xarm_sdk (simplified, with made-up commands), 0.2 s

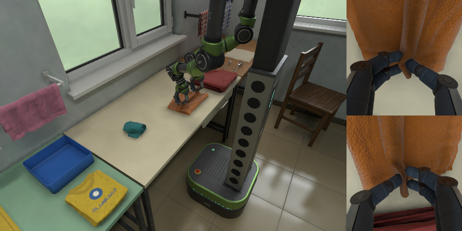R 322 -94 203, 9 0 -100, 100 -1 9, 3, tips 0 -10 143, 12 10 145, -12 11 145. L 322 101 202, 9 0 -100, -100 1 -9, 2, tips 0 9 143, 12 -10 145, -12 -9 145. Base. Camera -282 1031 979, 46 -64 -62, -82 -57 -3
right.set_servo_cartesian([321.5, -93.9, 202.6, 174.9, -0.1, 89.7])
right.set_gripper_position(21)
right.move_thumb(0.0, -9.7, 143.3)
right.move_index(11.5, 10.1, 145.0)
right.move_middle(-11.5, 10.8, 144.9)
left.set_servo_cartesian([322.4, 100.6, 202.4, -175.0, 0.2, -90.4])
left.set_gripper_position(13)
left.move_thumb(0.0, 9.1, 143.2)
left.move_index(11.5, -10.5, 145.0)
left.move_middle(-11.5, -9.4, 144.5)
base.move(0.0, 0.0, 0.0)

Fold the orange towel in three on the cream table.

right.set_servo_cartesian([330.6, -93.1, 201.2, 175.6, -0.1, 89.7])
right.set_gripper_position(0)
right.move_thumb(0.0, 11.3, 131.9)
right.move_index(11.5, -7.2, 137.1)
right.move_middle(-11.5, -6.8, 137.0)
left.set_servo_cartesian([330.0, 102.1, 200.8, -175.7, 0.0, -90.4])
left.set_gripper_position(0)
left.move_thumb(0.0, -12.2, 130.8)
left.move_index(11.5, 7.8, 136.4)
left.move_middle(-11.5, 6.7, 137.1)
